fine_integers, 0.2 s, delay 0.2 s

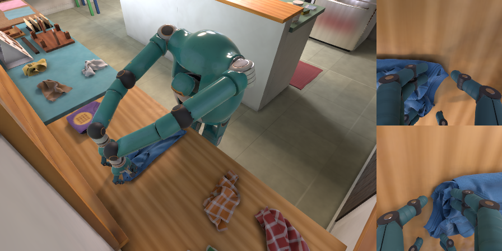R 568 -54 816, -9 5 -99, -99 -9 9, 40, tips 0 -29 145, 12 28 146, -12 29 147. L 582 64 815, -6 -4 -100, 100 7 -7, 40, tips 0 29 145, 12 -28 146, -12 -28 147. Base. Camera 743 642 1761, -47 -48 -74, -71 70 0
56751,-5400,81572,22985,-21010,-1629,4029,0,-2919,14513,1151,2782,14645,-1152,2857,14700,58162,6445,81488,-21244,-22869,1125,3964,0,2897,14498,1152,-2767,14630,-1152,-2787,14682,0,0,0

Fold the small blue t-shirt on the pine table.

56775,-5416,81036,22943,-20990,-1546,4033,0,-2953,14520,1152,2840,14693,-1152,2847,14709,58145,6404,80962,-21213,-22841,1062,4014,0,2935,14505,1151,-2835,14636,-1151,-2752,14667,1,1,0
